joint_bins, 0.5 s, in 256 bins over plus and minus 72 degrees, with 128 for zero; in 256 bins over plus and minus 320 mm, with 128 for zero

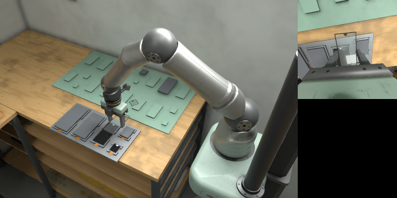R joints -27 42 -25 108 28 37 79, 532 64 57, -1 -1 -100, -100 7 1, 59. Torso joints 590. Base. Camera -19 728 990, 36 -63 -69, -87 -49 -1

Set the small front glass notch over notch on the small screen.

123 136 130 116 128 132 134 128 128 128 128 128
